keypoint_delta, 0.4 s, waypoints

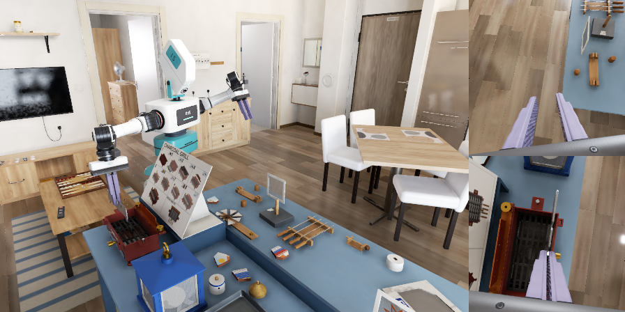R -457 550 1012, 12 98 -17, -79 -1 -61, 3. L 82 399 1775, 36 89 -28, -60 0 -80, 34. Base. Camera 780, 0 34 94, 100 1 0

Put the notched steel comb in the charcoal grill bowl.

R466560486490502512497503517 L501500500498500501498500500 B500500500
